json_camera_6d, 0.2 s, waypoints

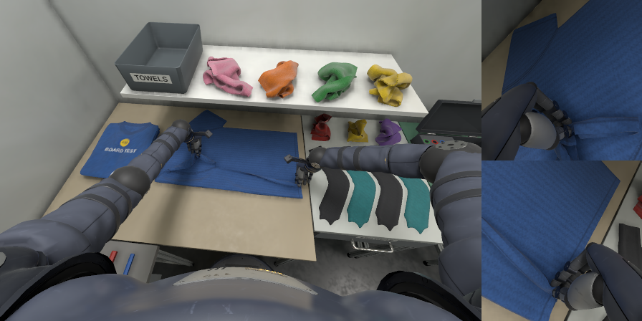R 258 99 829, -4 85 53, 9 -52 85, 0, tips 13 39 125, 22 50 125, 4 50 126, -12 47 122, -28 49 109. L -211 -39 915, -3 76 65, -9 64 -76, 0, tips 14 -39 125, 21 -52 126, 5 -51 125, -12 -47 122, -27 -48 110. Base. Head 3 57. Camera 781, 0 -54 -84
{"right": {"position": [0.258, 0.099, 0.829], "rotation": [-0.995, -0.085, 0.056, 0.093, -0.524, 0.847], "gripper": 0.000, "thumb": [0.013, 0.039, 0.125], "index": [0.022, 0.050, 0.125], "middle": [0.004, 0.050, 0.126], "ring": [-0.012, 0.047, 0.122], "little": [-0.028, 0.049, 0.109]}, "left": {"position": [-0.211, -0.039, 0.915], "rotation": [0.995, 0.087, -0.048, -0.093, 0.644, -0.760], "gripper": 0.000, "thumb": [0.014, -0.039, 0.125], "index": [0.021, -0.052, 0.126], "middle": [0.005, -0.051, 0.125], "ring": [-0.012, -0.047, 0.122], "little": [-0.027, -0.048, 0.110]}, "base": [0.000, 0.000, 0.000], "head": [0.053, 1.001]}

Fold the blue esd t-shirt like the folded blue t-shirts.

{"right": {"position": [0.258, 0.099, 0.830], "rotation": [-0.995, -0.085, 0.056, 0.093, -0.524, 0.847], "gripper": 0.000, "thumb": [0.019, 0.076, 0.106], "index": [0.018, 0.029, 0.115], "middle": [0.005, 0.040, 0.120], "ring": [-0.012, 0.048, 0.122], "little": [-0.028, 0.049, 0.109]}, "left": {"position": [-0.212, -0.029, 0.909], "rotation": [0.995, 0.087, -0.048, -0.093, 0.643, -0.760], "gripper": 0.000, "thumb": [0.019, -0.076, 0.105], "index": [0.019, -0.031, 0.117], "middle": [0.005, -0.040, 0.120], "ring": [-0.012, -0.047, 0.122], "little": [-0.027, -0.048, 0.110]}, "base": [0.000, 0.000, 0.000], "head": [0.054, 1.001]}
